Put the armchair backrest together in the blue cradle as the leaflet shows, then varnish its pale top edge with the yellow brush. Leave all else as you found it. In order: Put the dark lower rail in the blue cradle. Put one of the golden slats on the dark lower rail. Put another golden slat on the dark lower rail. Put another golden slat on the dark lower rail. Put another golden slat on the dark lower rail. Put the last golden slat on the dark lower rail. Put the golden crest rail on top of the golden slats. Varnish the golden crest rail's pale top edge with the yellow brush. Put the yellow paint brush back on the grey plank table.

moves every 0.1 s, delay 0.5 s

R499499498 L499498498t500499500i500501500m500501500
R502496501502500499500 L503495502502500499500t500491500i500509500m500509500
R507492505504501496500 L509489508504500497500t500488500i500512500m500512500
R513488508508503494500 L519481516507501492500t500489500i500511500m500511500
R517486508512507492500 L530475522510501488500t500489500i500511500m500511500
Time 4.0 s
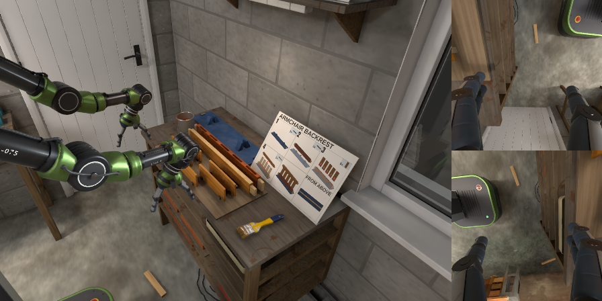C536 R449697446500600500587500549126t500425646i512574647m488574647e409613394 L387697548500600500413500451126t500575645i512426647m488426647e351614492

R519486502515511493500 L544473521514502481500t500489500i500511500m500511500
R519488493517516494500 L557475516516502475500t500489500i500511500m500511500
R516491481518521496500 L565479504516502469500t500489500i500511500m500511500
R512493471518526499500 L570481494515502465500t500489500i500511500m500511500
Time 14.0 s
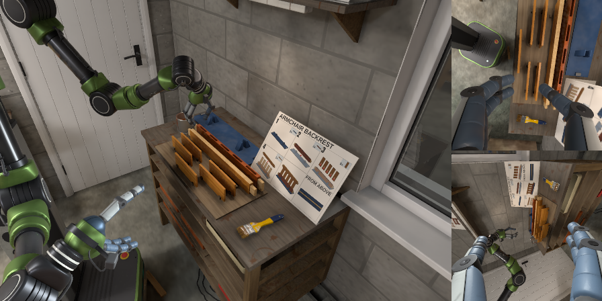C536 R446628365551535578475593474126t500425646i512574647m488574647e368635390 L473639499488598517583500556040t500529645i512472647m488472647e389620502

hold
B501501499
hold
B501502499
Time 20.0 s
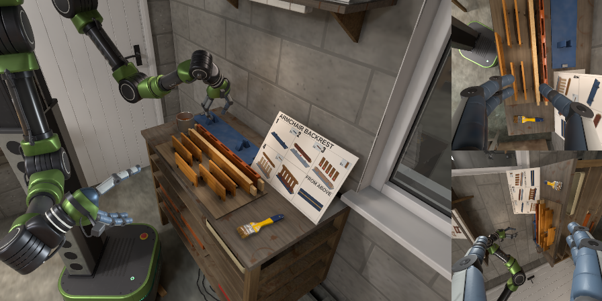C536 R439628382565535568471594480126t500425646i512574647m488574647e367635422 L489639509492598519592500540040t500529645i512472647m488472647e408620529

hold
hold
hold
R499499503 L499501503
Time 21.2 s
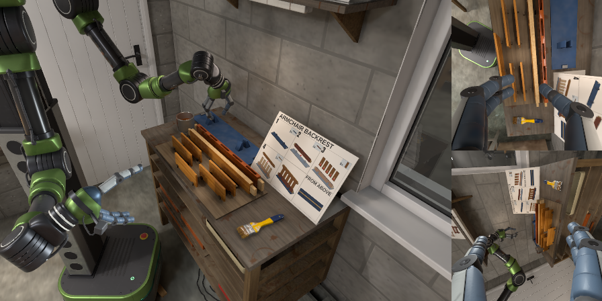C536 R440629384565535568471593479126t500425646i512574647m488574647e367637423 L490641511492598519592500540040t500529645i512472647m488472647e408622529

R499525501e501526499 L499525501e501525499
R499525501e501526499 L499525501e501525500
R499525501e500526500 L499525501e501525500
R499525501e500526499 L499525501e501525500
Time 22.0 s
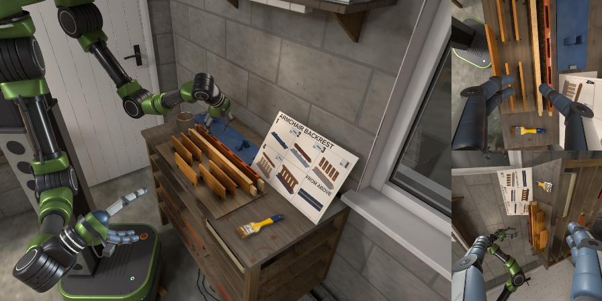C536 R440648384565535568471593479126t500425646i512574647m488574647e367654423 L490660511492598519592500540040t500529645i512472647m488472647e408640529

R499525501e500526500 L499526501e500526500
R499523501e500526499 L499523501e501525499
R499517501e501524499 L499517501e503522499
R499509501e501516499 L499509501e502514499
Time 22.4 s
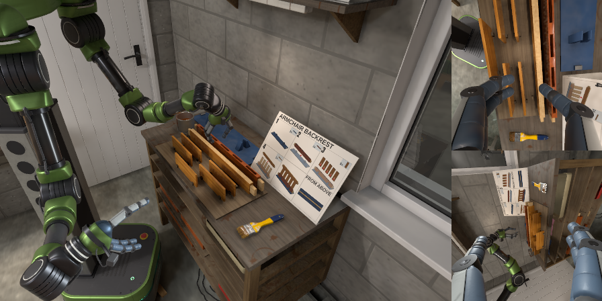C536 R440657384565535568471593479126t500425646i512574647m488574647e367664423 L490669511492598519592500540040t500529645i512472647m488472647e408649529

hold
hold
hold
L501503511500498500500t500496500i500505500m500505500
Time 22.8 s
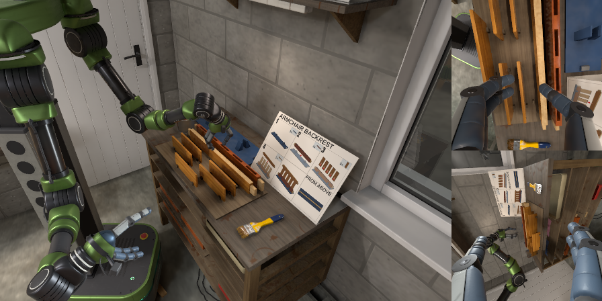C536 R440666384565535568471593479126t500425646i512574647m488574647e367673423 L490678511492598519592500540040t500529645i512472647m488472647e408658529

L504506521500497500500
L508509535500494500500t500496500i500505500m500505500
L510511544500493500500i500502500m500502500
L511513552500491500500t500492498i500506498m500506498
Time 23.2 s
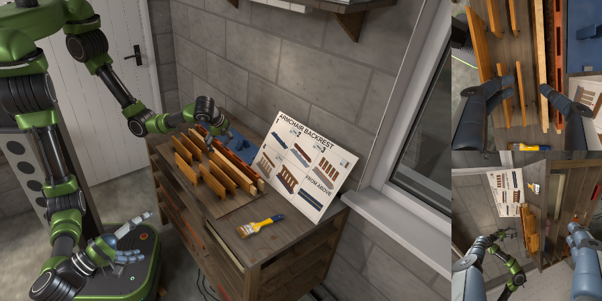C536 R440669384565535568471593479126t500425646i512574647m488574647e367677422 L490680511492598519592500540040t500529645i512472647m488472647e408661529

L512515554500491500500t500498500i500502500m500502500
L511519550500491500500t500493499i500506499m500506499
L509522542500493500500t500500501i500500501m500500501
L506522528t500502501i500498501m500498501
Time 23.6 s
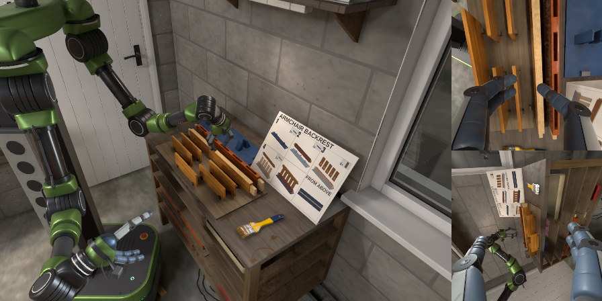C536 R440669384565535568471593479126t500425646i512574647m488574647e367677423 L492682517491598519590500543032t500525645i512476647m488476647e408662532

L503520515500498499500i500497501m500497501
L500513505
hold
hold
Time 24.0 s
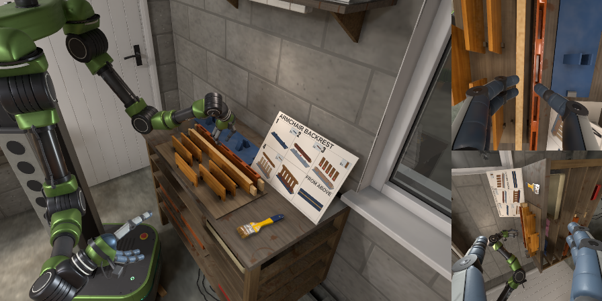C536 R440669384565535568471593479126t500425646i512574647m488574647e367677422 L496688535489598517585501553023t500520645i512480646m488480646e409663539

hold
hold
L499505501
L499512501
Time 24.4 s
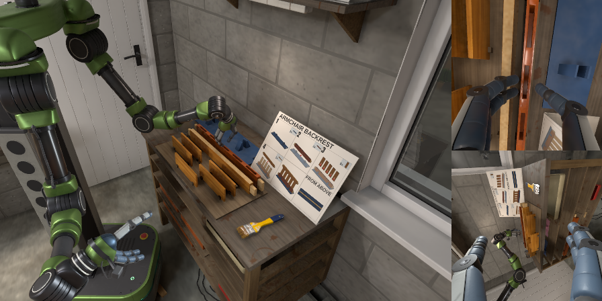C536 R440669384565535568471593479126t500425646i512574647m488574647e367677422 L498695542488598517583500556026t500522645i512479647m488479647e409664542

L499517501
L499518501
L499517501
L499514501500500500500
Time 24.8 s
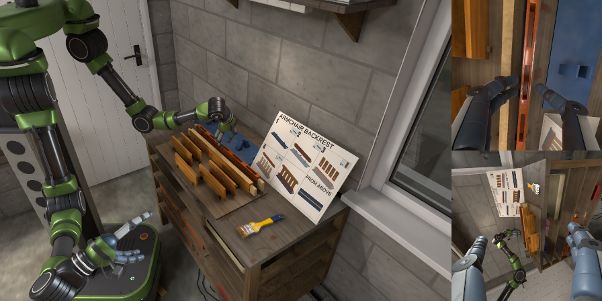C536 R440669384565535568471593479126t500425646i512574647m488574647e367677422 L497695542489598517583500556026t500522645i512479647m488479647e408664542

L499509501
hold
hold
Lt500496500i500504500m500504500
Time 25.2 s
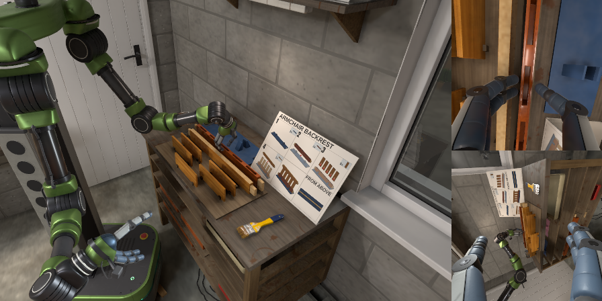C536 R440669384565535568471593479126t500425646i512574647m488574647e367677422 L497701542488598517583500556026t500522645i512479647m488479647e407665542

Lt500495500i500505500m500505500
Lt500495500i500505500m500505500
Lt500495500i500505500m500505500
Lt500495500i500501500m500501500
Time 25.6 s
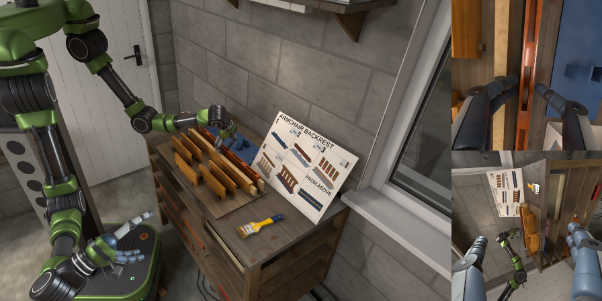C536 R440669384565535568471593479126t500425646i512574647m488574647e367677422 L497704542488598517583500556026t500522645i512479647m488479647e407665542

Lt500491496i500508497m500507497
Lt500482491i500515494m500515494
Lt500475486i500521490m500521490
Lt500476487
